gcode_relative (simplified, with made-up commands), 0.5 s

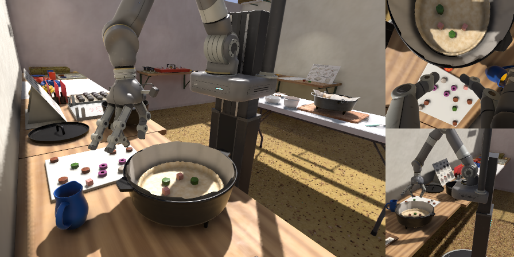R 503 40 172, -2 12 -99, 94 35 2, 47, tips 0 -36 176, 30 125 157, 0 34 179, -30 124 158. Base. Camera 810 601 439, -66 -66 -35, -72 70 5

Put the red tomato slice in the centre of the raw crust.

G91 G1 X8.3 Y-24.4 Z-39.8 A1.4 B0.8 C-15.6 S47.5
